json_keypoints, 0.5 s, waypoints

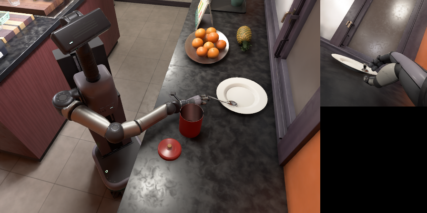R 334 462 50, 3 83 -55, 47 48 74, 23, tips 12 22 104, 20 57 106, 5 57 105, -8 33 56. Camera 868 -97 909, -56 31 -77, 51 86 -3
{"arm": {"points": [330.4, 362.2, 116.6, 323.9, 451.8, 34.1, 344.3, 472.3, 65.9], "thumb": [12.4, 21.5, 104.5], "index": [19.9, 57.2, 105.6], "middle": [5.5, 57.1, 105.2], "ring": [-8.3, 33.5, 55.6]}}

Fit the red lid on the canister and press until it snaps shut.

{"arm": {"points": [322.4, 326.0, 114.2, 294.0, 416.8, 37.9, 321.2, 437.6, 64.9], "thumb": [12.5, 21.0, 104.5], "index": [20.4, 56.9, 105.6], "middle": [5.5, 57.5, 105.2], "ring": [-8.3, 33.4, 55.8]}}
